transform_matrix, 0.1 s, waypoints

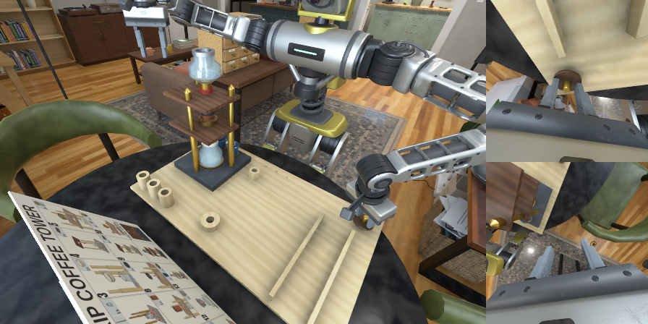R 385 -370 1104, -1 0 -100, 66 -75 0, 52. L 272 347 793, -30 16 -94, -48 -88 1, 32. Base. Camera 792 312 1296, -61 -47 -64, -64 77 4
right matrix: 0.753 0.657 -0.008 0.385 0.657 -0.753 -0.004 -0.370 -0.008 -0.003 -1.000 1.104; gripper: 0.052
left matrix: 0.822 -0.482 -0.304 0.272 -0.454 -0.876 0.161 0.347 -0.344 0.006 -0.939 0.793; gripper: 0.032
base: 0.000 0.000 0.000

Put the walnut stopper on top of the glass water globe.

right matrix: 0.748 0.663 -0.001 0.385 0.663 -0.748 -0.004 -0.370 -0.003 0.002 -1.000 1.104
left matrix: 0.825 -0.482 -0.295 0.272 -0.452 -0.876 0.168 0.347 -0.339 -0.005 -0.941 0.793; gripper: 0.009
